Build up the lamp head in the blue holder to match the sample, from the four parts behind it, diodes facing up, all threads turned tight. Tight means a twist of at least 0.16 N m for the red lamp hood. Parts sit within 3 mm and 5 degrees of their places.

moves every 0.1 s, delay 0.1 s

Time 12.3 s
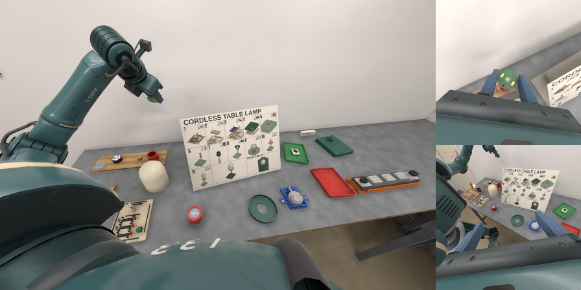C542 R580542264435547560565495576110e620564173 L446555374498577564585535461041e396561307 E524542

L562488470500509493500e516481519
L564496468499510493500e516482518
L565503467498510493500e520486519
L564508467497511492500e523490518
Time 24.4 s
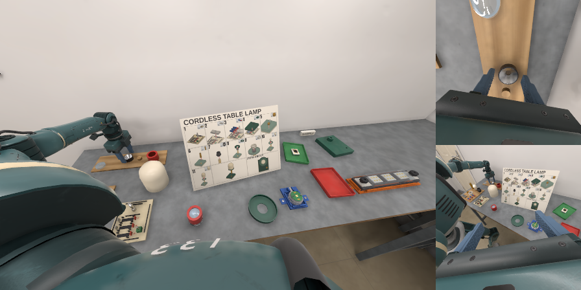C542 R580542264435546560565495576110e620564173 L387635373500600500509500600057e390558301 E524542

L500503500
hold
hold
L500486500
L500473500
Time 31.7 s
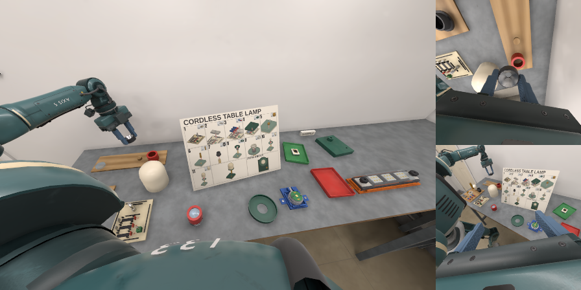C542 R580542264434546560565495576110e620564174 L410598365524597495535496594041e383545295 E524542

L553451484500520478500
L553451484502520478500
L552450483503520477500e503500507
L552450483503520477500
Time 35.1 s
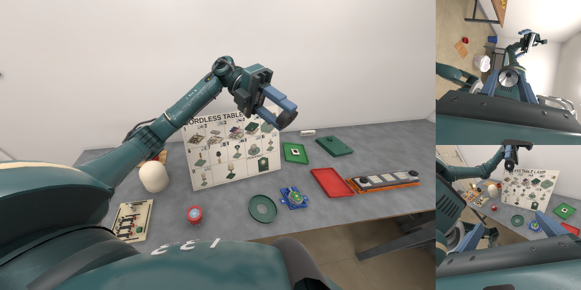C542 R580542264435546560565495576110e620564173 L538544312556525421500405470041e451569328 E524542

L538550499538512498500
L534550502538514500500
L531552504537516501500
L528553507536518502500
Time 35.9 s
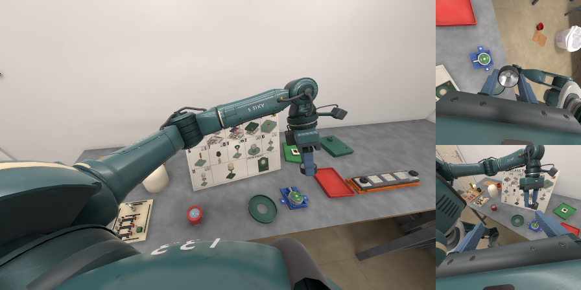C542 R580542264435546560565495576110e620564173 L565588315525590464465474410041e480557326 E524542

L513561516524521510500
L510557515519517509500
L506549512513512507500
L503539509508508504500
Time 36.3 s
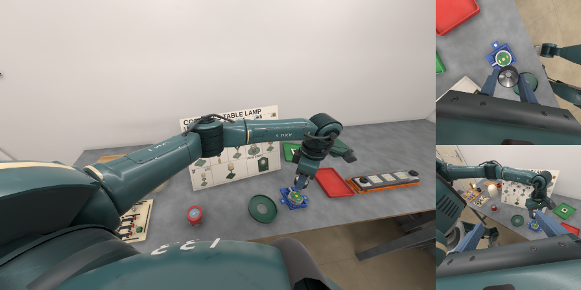C542 R580542264435547560565495576110e620564173 L571613321505600493441497420041e494558317 E524542

L501529506504504502500
L500519503
L500510501
hold
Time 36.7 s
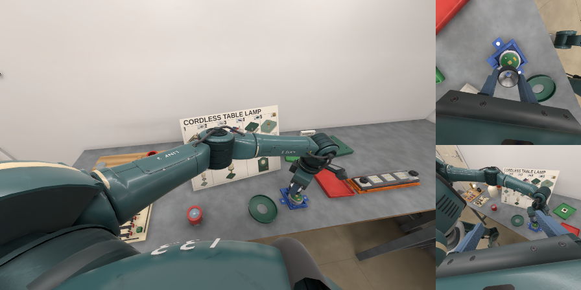C542 R580542264435546560565495576110e620564173 L572626324500600500435500424041e499561313 E524542

hold
hold
L500500500
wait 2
L504501497
L508502494
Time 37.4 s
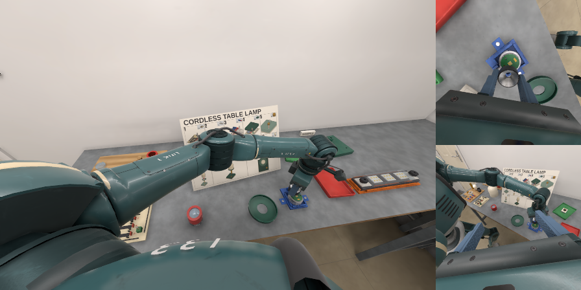C542 R580542264434546560565495576110e620564173 L572627324500600500435500424041e499562312 E524542

L509503492
L507504494
L504505497
L502505499
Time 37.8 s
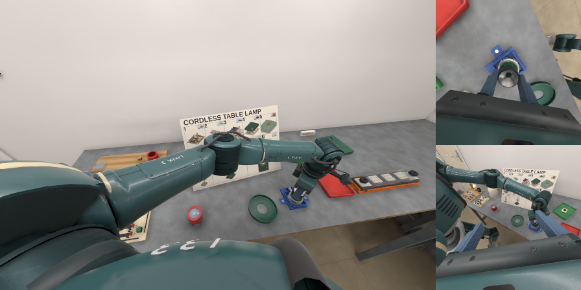C542 R580542264434546560565495576110e620564173 L576628322500600500435500424041e502562309 E524542

L500506500
L500507500
L500507500
L500505500
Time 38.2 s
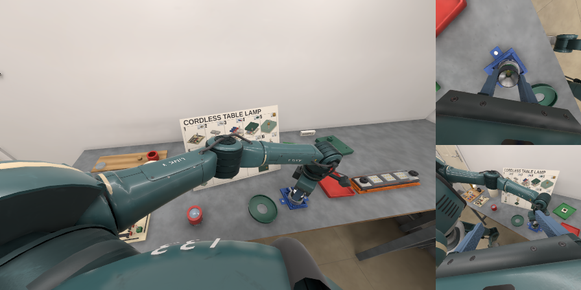C542 R580542264435546560565495576110e620564173 L576630321500600500435500424041e503563308 E524542

L500503500
hold
hold
L500501500500500500516
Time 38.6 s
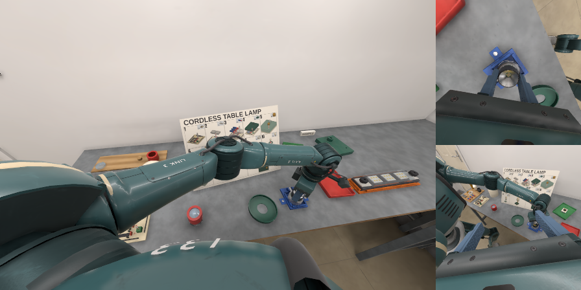C542 R580542264435546560565495576110e620564173 L576632321500600500435500424041e504564307 E524542

hold
hold
hold
L498491502
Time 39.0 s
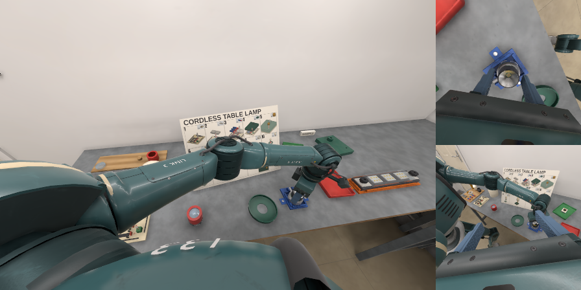C542 R580542264434546560565495576110e620564173 L576632321500600500435500424057e504564307 E524542

L495477504
L489463508501496498500
L480456513503492495500
L470453519505488492500e452487538
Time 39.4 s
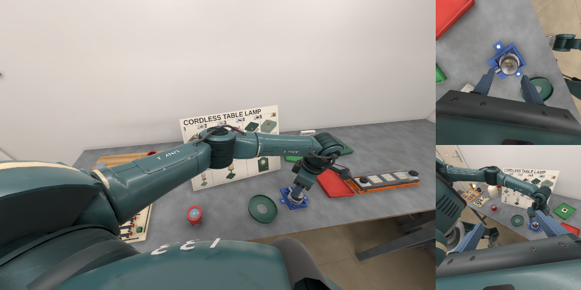C542 R580542264434546560565495576110e620564173 L573621324502600501438502422057e499560313 E524542

L462454522506485490500e443489536
L458454521507484488500e439488531
L455454519508483487500e439489524
L454455517508482486500e437488518
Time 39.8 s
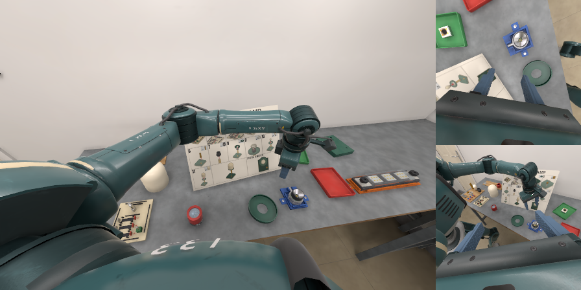C542 R580542264434546560565495576110e620564173 L557601332516598513457519412057e477555327 E524542

L452456516507481486500e439489512
L451456515507480486500
L450456514507479486500
L449458514506478487500
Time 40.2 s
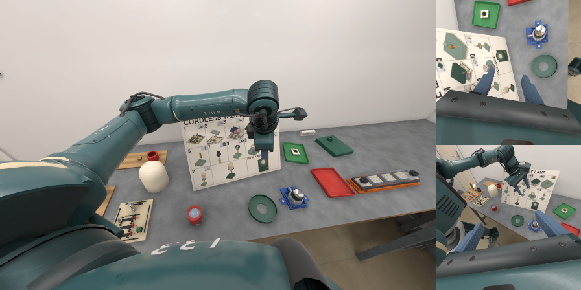C542 R580542264434546560565495576110e620564173 L537583338530590531488536407057e451550333 E524542

L447460515504477487500
L445462516503476488500
L443465518502475489500
L441468520501474490500
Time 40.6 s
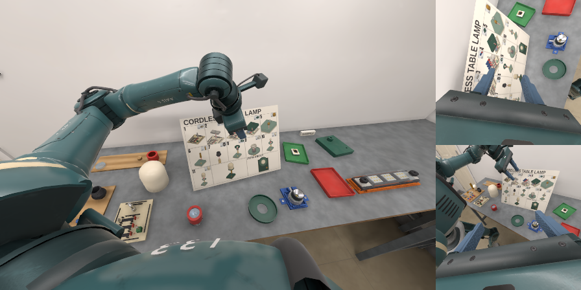C542 R580542264434546560565495576110e620564173 L514566344533582547526540412057e429546330 E524542

L440472523500473490500
L438476525500471490500
L437481527499471491500
L437485528498471492500
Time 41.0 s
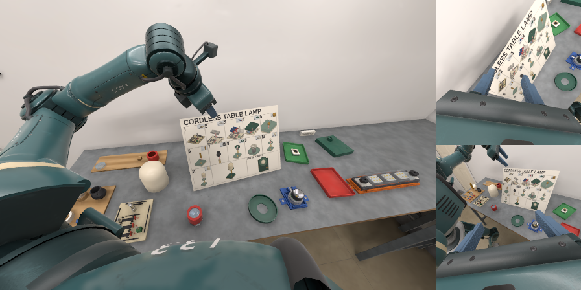C542 R580542264434546560565495576110e620564173 L489555353524577559563534430057e409543322 E524542

L436490529498471492500
L436496529499471491500
L435501528499471491500
L435506526499472492500
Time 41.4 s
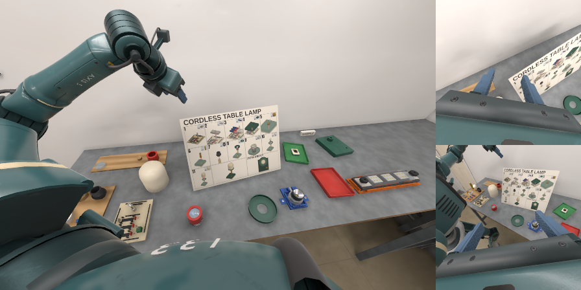C542 R580542264434546560565495576110e620564173 L465551364510577564587524458057e395542311 E524542

L436512524499473492500
L436517521499474493500
L436523517499474493500
L438528512499475494500
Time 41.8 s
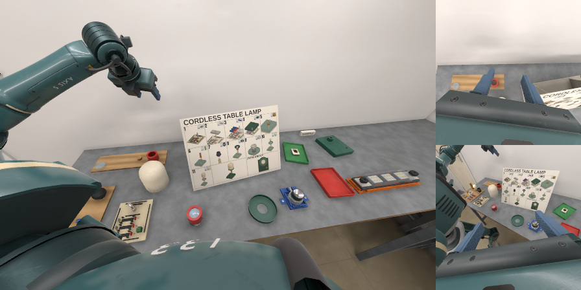C542 R580542264434546560565495576110e620564173 L435557374492578562599511500057e385541299 E524542

L440532508499476494500
L441536504499477495500
L442539500499477496500
L444541497500477497500e492497484
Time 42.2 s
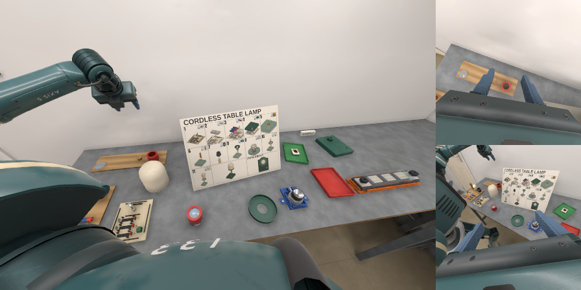C542 R580542264434546560565495576110e620564173 L413569377479580557595504530057e379538288 E524542

L446543495500478498500
L448544493500479498500
L449546489499480499500
L451546487500480501500
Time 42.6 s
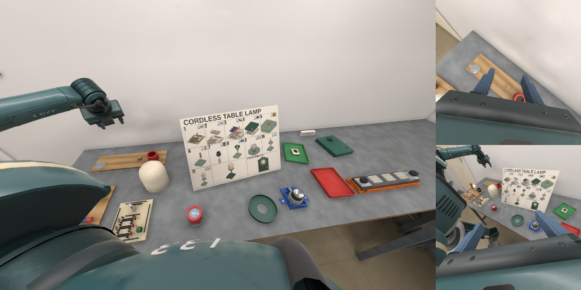C542 R580542264434546560565495576110e620564173 L387589375464581546579500562057e377537282 E524542

L453547484500481501500
L456547482501482501500
L460544480501484502500
L469541481501487502500
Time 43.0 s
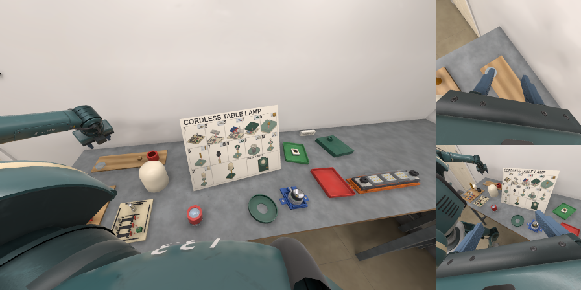C542 R580542264434546560565495576110e620564174 L367609368452580535559500581057e377536281 E524542

L478537484501490502500
L487531489501493501500
L494524494
L498516497501499500500
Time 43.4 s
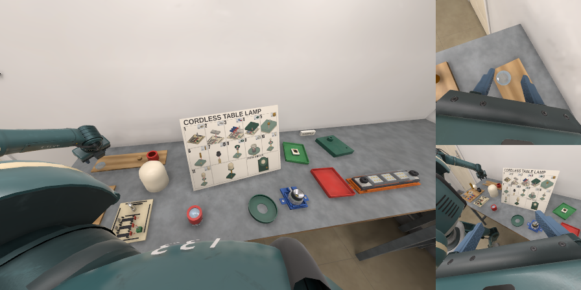C542 R580542264435546560565495576110e620564173 L359624362446579529548500588057e378538284 E524542

hold
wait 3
L500500500
hold
hold
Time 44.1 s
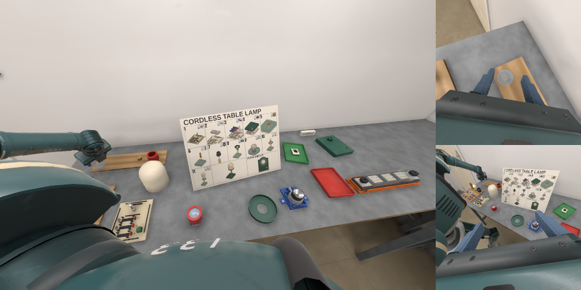C542 R580542264434546560565495576110e620564174 L359626361446579530548499588057e378539285 E524542

L496511501
L494521501
L495523501
L498517500
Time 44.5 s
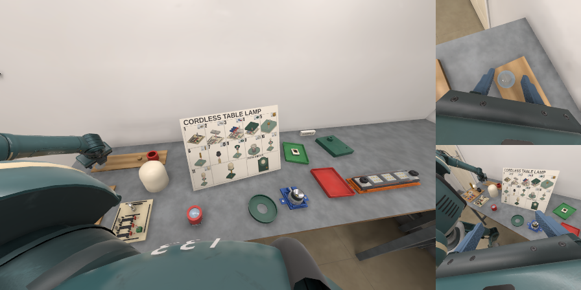C542 R580542264435546560565495576110e620564173 L357632362446579530548500588057e379541287 E524542

L500509500
hold
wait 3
L500499500500500500481
hold
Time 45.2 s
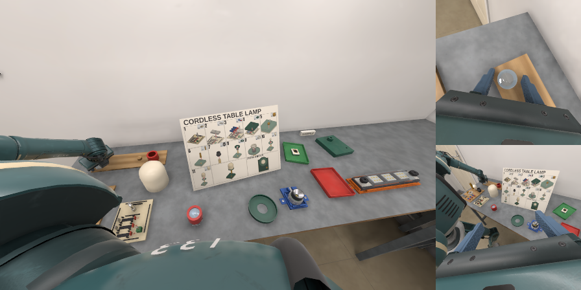C542 R580542264434546560565495576110e620564174 L357635362446579530548500588057e380543289 E524542

L500500500
hold
L500498500
L501484502
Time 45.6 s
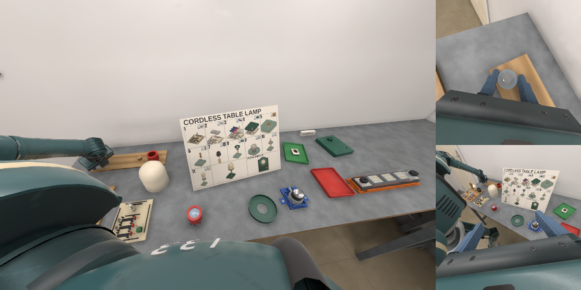C542 R580542264434546560565495576110e620564174 L357635362446579530548499588041e380543289 E524542

L504467505500501500496
L514452511501505499500
L524444518502509498500
L533443521502512498500
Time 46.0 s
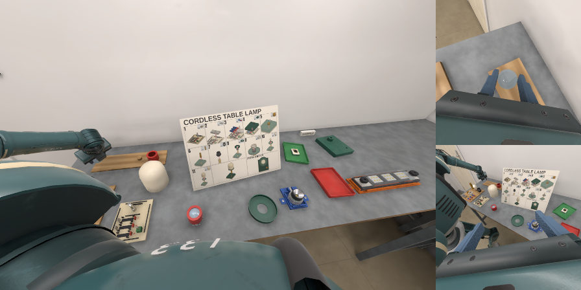C542 R580542264434546560565495576110e620564174 L360623364447579532550499586041e378539285 E524542

L539446521503513498500e496497490
L544449518503514498500
L548450516503515497500
L550451513503515498500
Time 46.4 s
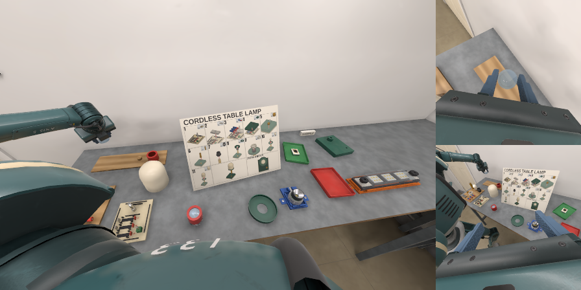C542 R580542264434546560565495576110e620564174 L376600372457579544565494576041e377536280 E524542

L551452511503516498500
L554454508502516499500
L556456505501517499500
L558458502501517500500
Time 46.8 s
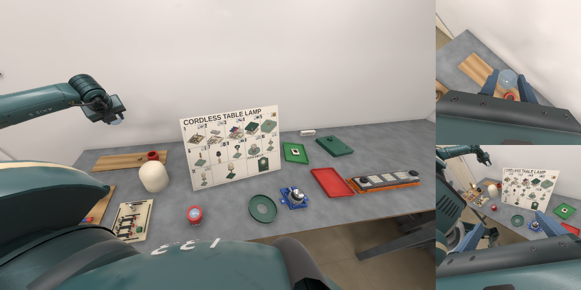C542 R580542264435546560565495576110e620564174 L397580377470578555580490559041e377536282 E524542

L559460499501517500500
L561464496501518501500
L563467492500518502500
L564472487500519503500
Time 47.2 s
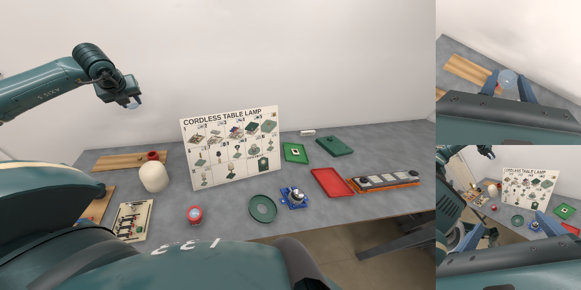C542 R580542264435546560565495576110e620564174 L422563377484577562593490536041e381539290 E524542

L565477483500520503500e519503531
Re500499499 L566483479500520503500e521500529
L566488476500521503500
L566494473500522503500
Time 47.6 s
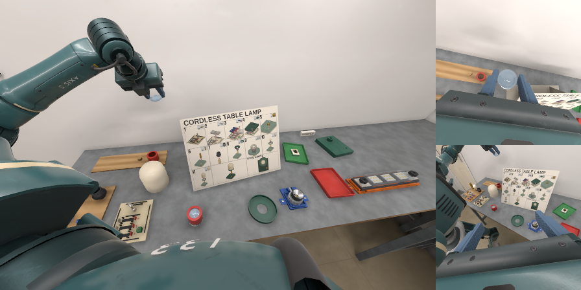C542 R580542264435546560565495576110e620564173 L449553370499577564599494509041e389541303 E524542

L566500471500523503500
L566506469501523503500
L565511469501523503500
L564517470501524503500
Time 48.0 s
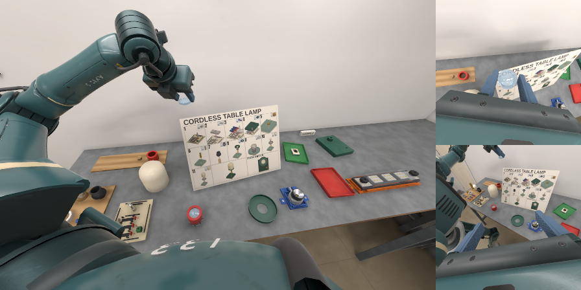C542 R580542264435546560565495576110e620563173 L477552358516576562597499476041e401541316 E524542

L562522472500524503500
L561528473500523502500
L560532475501521502500e537513517
L558536478501520502500
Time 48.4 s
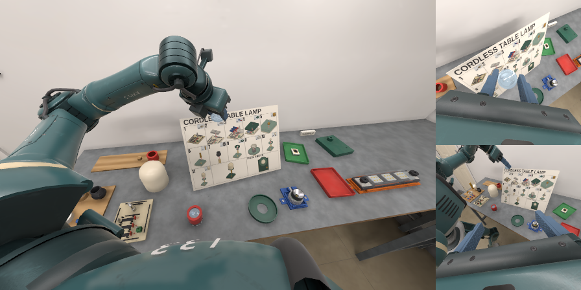C542 R580542264435546560565495576110e620563173 L503561346532577555584504445041e416545325 E524542

L556540480500520501500
L554543482499519500500
L552545483499517500500
L550547484499516500500
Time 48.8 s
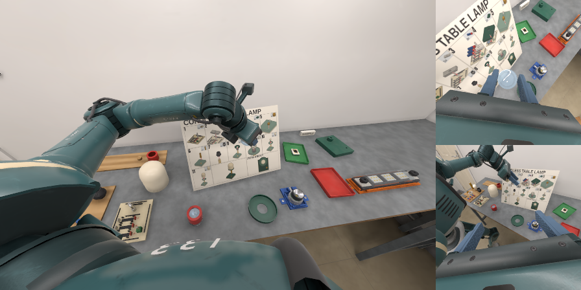C542 R580542264435546560565495576110e620564173 L527578338545578544565506424041e432554330 E524542

L549548484498516499500
L549548482498515499500
L548548481498514499500e534522494
L545546480498513499500
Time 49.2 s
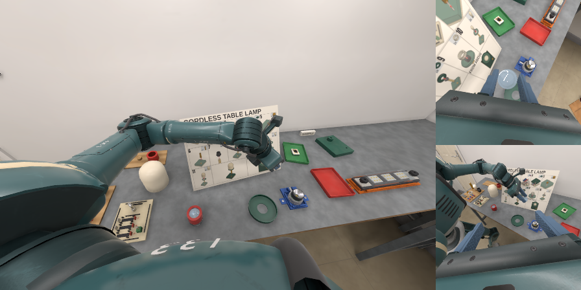C542 R580542264435547560565495576110e620564173 L548597330553579530545503411041e447565329 E524542

L540543481498512499500
L531538483499510499500
L523532487499507499500
L513525493500504499500
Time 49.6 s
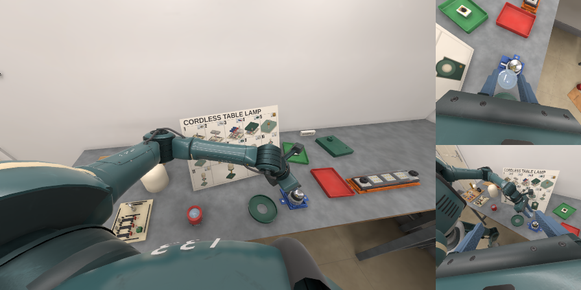C542 R580542264435546560565495576110e620564173 L565615322558579518529501404041e460573326 E524542

L506519497
L501511499
L500504500
hold
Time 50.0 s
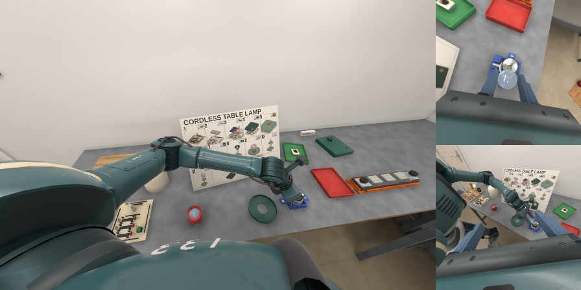C542 R580542264435546560565495576110e620564173 L569623319560579516525500403041e463577323 E524542

hold
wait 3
L510500502
L520500504
L522501504
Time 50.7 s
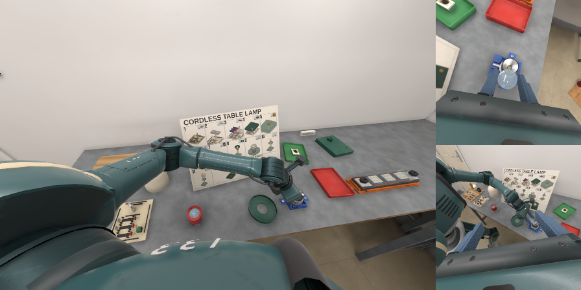C542 R580542264435546560565495576110e620564173 L570623320560579516525500403041e464577323 E524542

L517503503
L510504502
L504505501
L500506500
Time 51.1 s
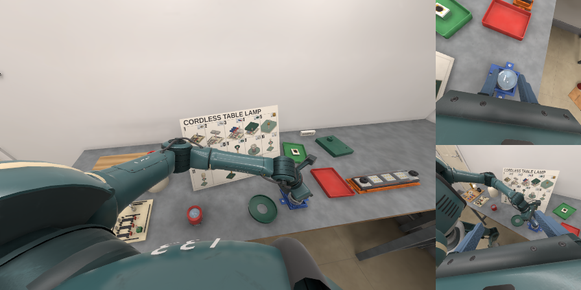C542 R580542264435546560565495576110e620564173 L578624321560579516526500403041e471577321 E524542

L499507500
hold
hold
hold
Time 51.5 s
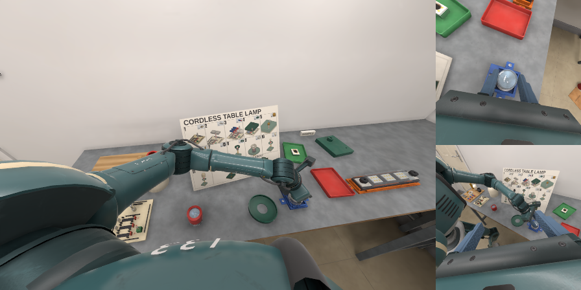C542 R580542264435546560565495576110e620564173 L578626321560578516525500403041e471578321 E524542

L500503500500500501526
hold
hold
L500500500
hold
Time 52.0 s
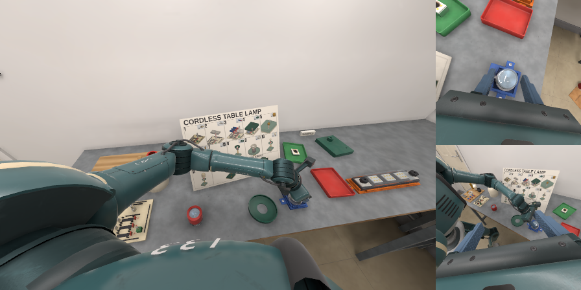C542 R580542264434546560565495576110e620564173 L578627321559579516525500403060e471578321 E524542

hold
L498492502
L495477504500499500500
L487463509499496500500e489481513
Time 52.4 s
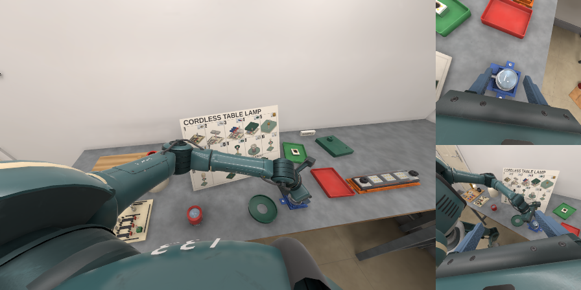C542 R580542264434546560565495576110e620564173 L577626321559579516525500403067e471577321 E524542

L475456515497491501500
L463454520496486501500
L455456522496482501500
L451457521495480501500
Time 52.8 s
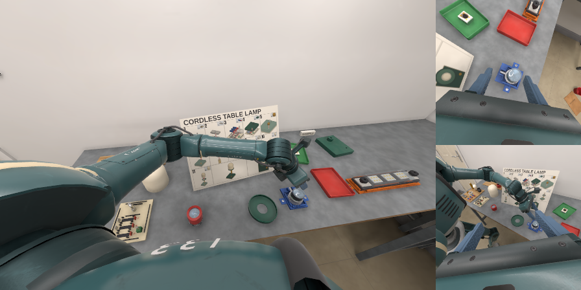C542 R580542264434546560565495576110e620564173 L568609327557580520537498407067e463569327 E524542

L450458519495480500500
L449458516495479499500
L448458515496477498500
L448458514496476497500e466480502
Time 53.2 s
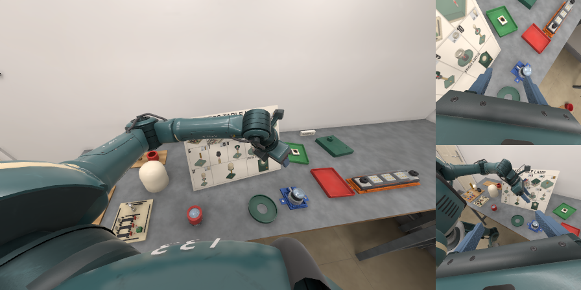C542 R580542264434546560565495576110e620564173 L547591335550581531562491422067e448563330 E524542

L447459514496475496500e466480500
L446460515496474495500e464480498
L445462516496472493500
L444464518496471492500
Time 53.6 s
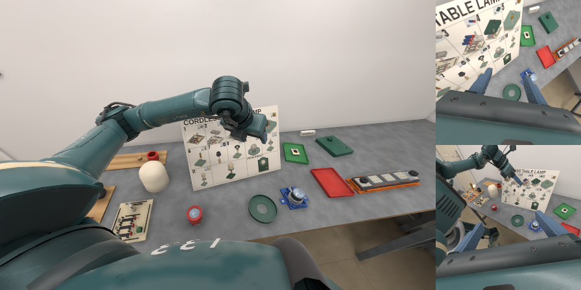C542 R580542264434546560565495576110e620564173 L525573340542580543584483449067e433555330 E524542

L442466520496470491500
L441470523496469491500
L440474526496468490500
L439479529497467489500
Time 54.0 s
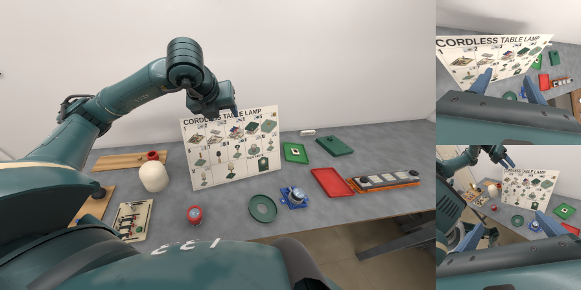C542 R580541264434546560565495576110e620563173 L501559348531578555595470489067e417549326 E524542

L438484531497467489500
L439490532497467489500
L439495533497468489500e469493476
L439502534497469489500
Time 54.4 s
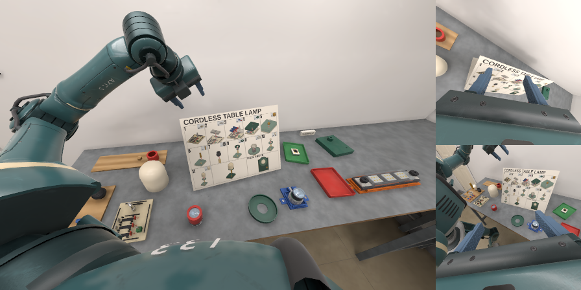C542 R580541264434546560565495576110e620563173 L476552361516577562583455534067e403546317 E524542

L440509533498470489500
L442518530497472490500
L445527527495473490500
L450538522492475490500
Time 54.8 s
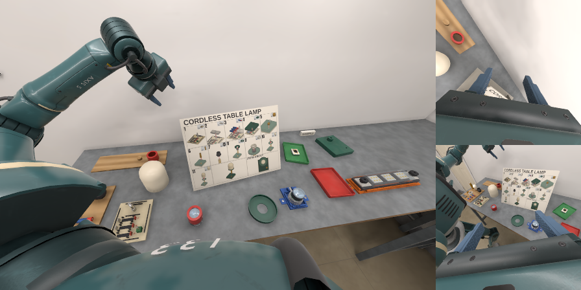C542 R580542264434546560565495576110e620564173 L451555374501578563553446566067e391545306 E524542

L455547516489477490500
L461554509485479490500
L467559504481480490500
L473563499479482491500
